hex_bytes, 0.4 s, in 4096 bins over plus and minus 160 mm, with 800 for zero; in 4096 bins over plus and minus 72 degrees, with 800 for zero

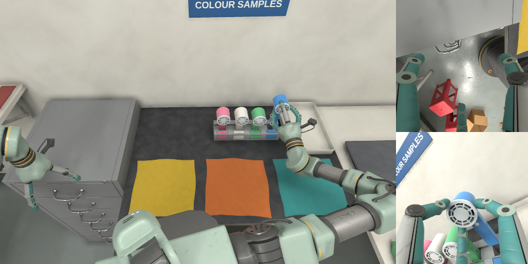R 325 682 669, -9 -17 98, 36 91 19, 50, tips 0 -33 146, 28 17 146, -29 17 146. L -502 717 363, 0 100 0, 96 0 26, 142, tips 0 82 147, 71 -41 147, -71 -41 147. Base. Camera 892, -1 78 63, 100 2 0

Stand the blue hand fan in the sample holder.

7C889A7E7800800800C0E800800800800800800800800800800800800800800800000800800800800800800800800800800800800
